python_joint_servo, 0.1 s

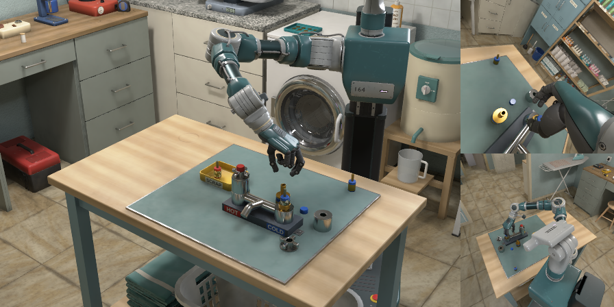R joints 111 55 -118 88 137 -62 -68, 539 -188 163, 0 1 -100, 6 100 1, 33, tips 15 23 124, 24 71 125, 6 71 125, -10 40 66, -21 39 59. Torso joints 672. Base. Camera 2014 59 1001, -85 -23 -47, -26 97 -1
arm.servo_j([1.936, 0.953, -2.054, 1.544, 2.396, -1.087, -1.192])
arm.gripper.move(0.033)
arm.move_thumb(0.015, 0.023, 0.124)
arm.move_index(0.024, 0.071, 0.125)
arm.move_middle(0.006, 0.071, 0.125)
arm.move_ring(-0.010, 0.040, 0.066)
arm.move_little(-0.021, 0.039, 0.059)
torso.move(0.672)
base.move(0.000, 0.000, 0.000)

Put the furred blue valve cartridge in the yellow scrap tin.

arm.servo_j([1.962, 0.923, -2.063, 1.517, 2.368, -1.007, -1.021])
arm.gripper.move(0.034)
arm.move_thumb(0.015, 0.022, 0.124)
arm.move_ring(-0.010, 0.040, 0.067)
arm.move_little(-0.020, 0.039, 0.059)
